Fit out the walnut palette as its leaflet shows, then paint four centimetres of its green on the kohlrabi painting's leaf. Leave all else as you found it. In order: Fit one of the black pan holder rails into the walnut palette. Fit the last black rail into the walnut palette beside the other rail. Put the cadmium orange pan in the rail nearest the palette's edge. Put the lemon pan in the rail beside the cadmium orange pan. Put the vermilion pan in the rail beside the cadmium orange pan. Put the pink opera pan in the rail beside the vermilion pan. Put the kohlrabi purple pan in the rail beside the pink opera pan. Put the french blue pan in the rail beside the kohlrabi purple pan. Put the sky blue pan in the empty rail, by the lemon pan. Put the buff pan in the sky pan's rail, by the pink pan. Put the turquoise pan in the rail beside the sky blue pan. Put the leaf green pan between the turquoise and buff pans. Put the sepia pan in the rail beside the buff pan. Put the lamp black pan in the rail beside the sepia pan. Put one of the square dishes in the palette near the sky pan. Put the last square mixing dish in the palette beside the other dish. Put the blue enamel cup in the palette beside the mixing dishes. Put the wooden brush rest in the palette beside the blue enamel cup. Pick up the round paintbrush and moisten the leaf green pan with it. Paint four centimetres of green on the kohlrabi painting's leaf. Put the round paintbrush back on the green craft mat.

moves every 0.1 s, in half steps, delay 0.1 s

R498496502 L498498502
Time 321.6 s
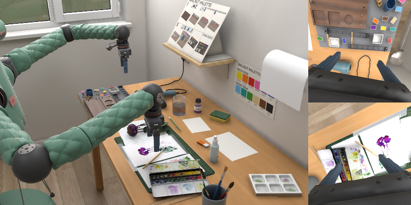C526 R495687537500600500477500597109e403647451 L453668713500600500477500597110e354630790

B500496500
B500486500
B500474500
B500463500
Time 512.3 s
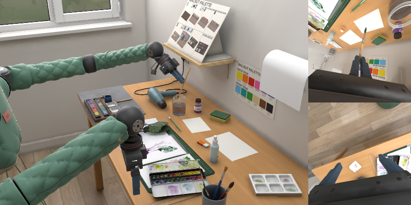C526 R479671457500600500477500597109e377648389 L535658636565563458550506587006e399661723

L497504592492518475500
L497508576493514481500
L498510558496510485500
L498508530497506492500
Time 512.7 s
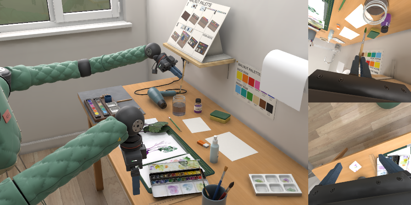C526 R479672457500600500477500597109e377648388 L534660654569550447560501580006e388671733

L499506510
L498504500
L498502500
hold
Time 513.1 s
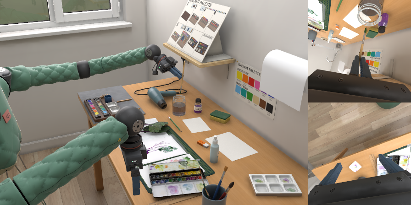C526 R479672457500600500477500597109e377648389 L534661657569548446562500579006e386674734

hold
hold
hold
hold
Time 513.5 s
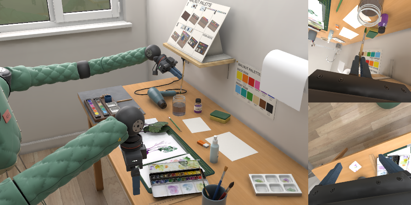C526 R479672457500600500477500597109e377648389 L534661657569548446562500579006e386674734

hold
L500526502e505512493
L502556502e501526492
L499572504e495540493
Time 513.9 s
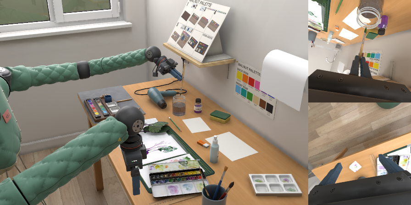C526 R479672457500600500477500597109e377648389 L535666657569548446562500579006e385675734

L493572505e495538495
L493556505
L493534503
L491516495
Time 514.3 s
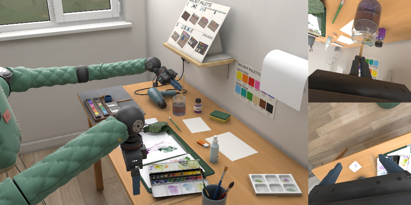C526 R479672457500600500477500597109e377648389 L534680658569548446562500579006e382681735

L489504492
L501498506502500500500
L510496518
L501496504
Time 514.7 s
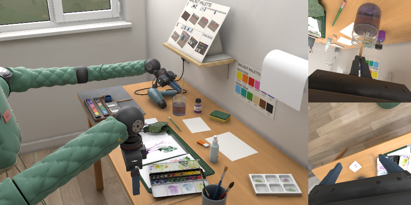C526 R479672457500600500477500597109e377648388 L534681658569548446562500579006e382683735

L488498488
L494496497
L508496515
L499496504
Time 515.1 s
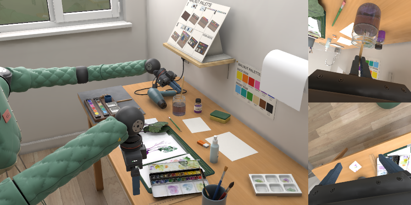C526 R479672457500600500477500597109e377648389 L534681658569548446562500579006e382683735

L488498488
L494496497
L508496515
L501498504
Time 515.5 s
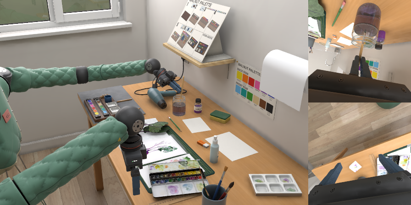C526 R479672457500600500477500597109e377648389 L534681658569548446562500579006e382683735

L488498488
L494496497
L508496515
L499496504
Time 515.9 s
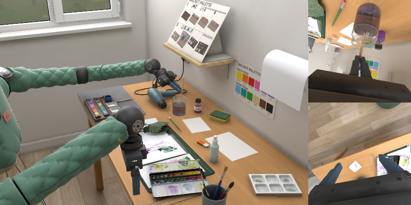C526 R479672457500600500477500597109e377648389 L534681658569548446562500579006e382683735

L488498488e505500497
L494496497e507498495
L508496515e512502490
L504496511
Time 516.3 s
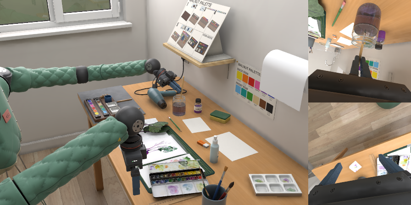C526 R479672457500600500477500597109e377648389 L534681658569548446562500579006e382683735

L494498497
L493496493
hold
hold
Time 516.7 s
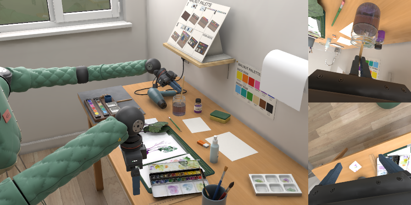C526 R479672457500600500477500597109e377648389 L534681657569548446562500579006e382683735

hold
L498482500
L500464500
L502442498
